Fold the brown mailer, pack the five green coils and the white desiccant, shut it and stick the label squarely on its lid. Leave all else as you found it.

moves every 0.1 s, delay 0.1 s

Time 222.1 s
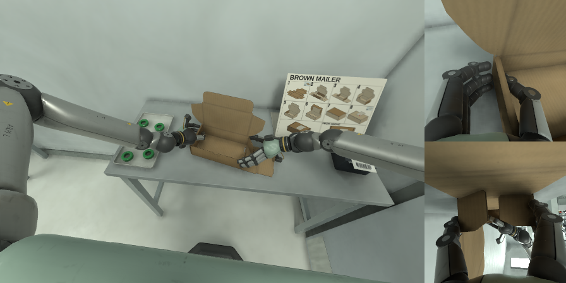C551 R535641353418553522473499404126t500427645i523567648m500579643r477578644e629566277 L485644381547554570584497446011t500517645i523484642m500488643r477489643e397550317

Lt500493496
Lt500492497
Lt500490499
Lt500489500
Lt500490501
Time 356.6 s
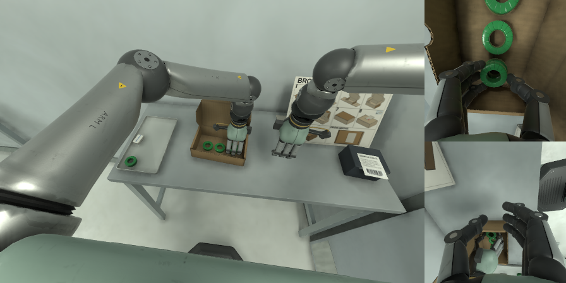C551 R560615336503599514477514404027t500477645i523522646m500521646r477521647e615518286 L525645359500600500519500598045t500529645i523474646m500467647r477479645e465543325

Li500499500m500499500r500498500
Lt500500499i500499500m500499500
Lt500502500i500497500m500497500r500496500
Lt500507500i500490500m500493500r500490501
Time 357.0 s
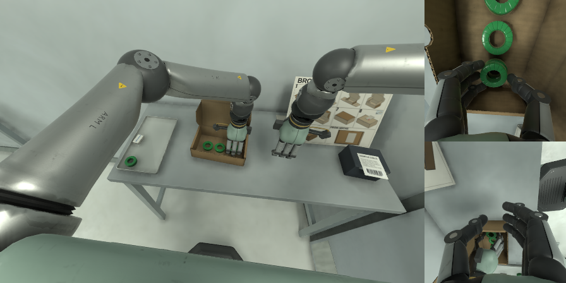C551 R560615336503599514477514404027t500477645i523522646m500521646r477521647e615518286 L525645359500600500519500598049t500531644i523472646m500465647r477477645e465543325

Lt500511500i500489500m500492500r500487501
Lt500508500i500492500m500495500r500488501
Lm500499500
Lm500502499
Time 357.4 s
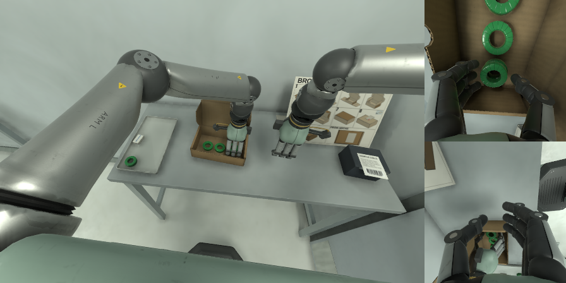C551 R560615336503599514477514404027t500477645i523522646m500521646r477521647e615518286 L525645359500600500519500598063t500539644i523463646m500458647r477464646e465543325

L499495499m500503499
L499475499m500503500e501484498
L496456498500498500500e496470497
L483457496500489500500e480475501
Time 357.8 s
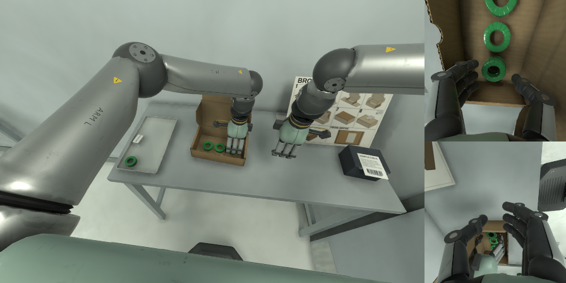C552 R560615336503599514477514404027t500477645i523522646m500521646r477521647e615518286 L525635359500600500518500598061t500540644i523462646m500461646r477463646e463535324

L468468492500480500500e465483504
L456482492500474500500e457485503
L450493491500470500500e454491502
L448498490499468500500e452498501
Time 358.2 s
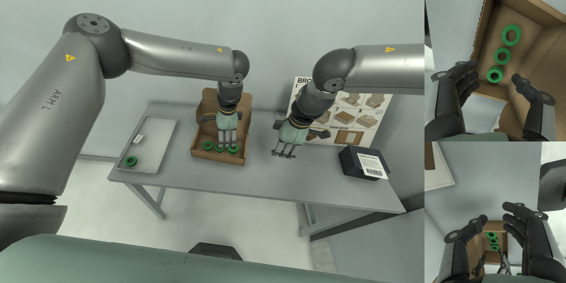C551 R560615336503599514477514404027t500477645i523522646m500521646r477521647e615518286 L508626356500600501480499598060t500540644i523462646m500462647r477463646e444529326

L448499490499468500500e453495497
L448500491500468500500e454495494
L447501491500469500500e453501492
L447504491499469500500e453506490
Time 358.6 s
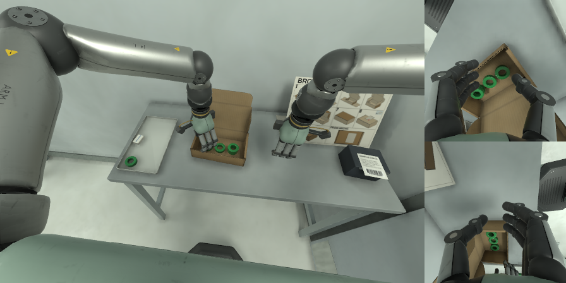C551 R560615336503599514477514404027t500477645i523522646m500521646r477521647e615519286 L485626352500600500437500577060t500540644i523462646m500462647r477463646e422527323

L447505492500469500500
L447505492500469500500
L447505492500469500500
L447505493500469500500
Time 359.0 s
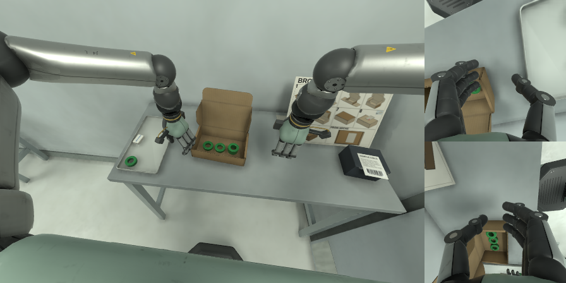C551 R561615336503599514477514404027t500477645i523522646m500521646r477521647e616518286 L462629349500600500408500539060t500540644i523462646m500462647r477463646e401531316

L446506492499469501500e462508478
L446507492499469501500e464508476
L448506493500469500500e465508473
L447506493500468500500
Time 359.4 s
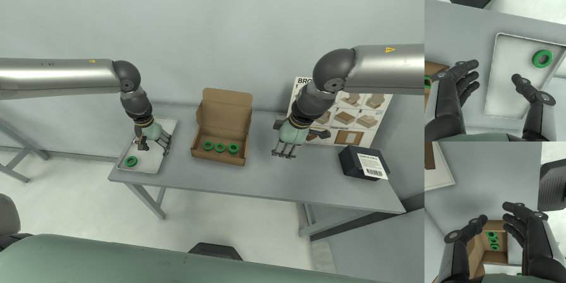C551 R561615336503599514477514404027t500477645i523522646m500521646r477521647e616519286 L439632346500600500400500493060t500540644i523462646m500462647r477463646e384535304

L447505493500468501500
L448505493500469501500
L452505494501471501500
L471503495500482500500
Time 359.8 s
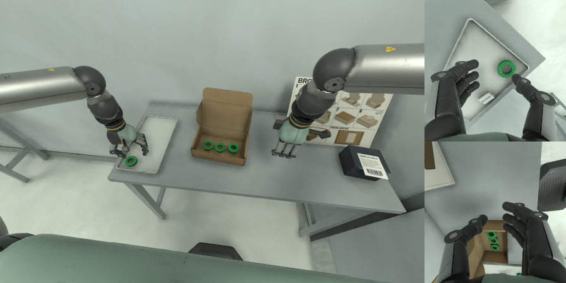C551 R561615336503599514477514404027t500477645i523522646m500521646r477521647e616519286 L416635344500600500415500448060t500540644i523462646m500462647r477463646e371541291

L492500498500495500500
hold
hold
hold
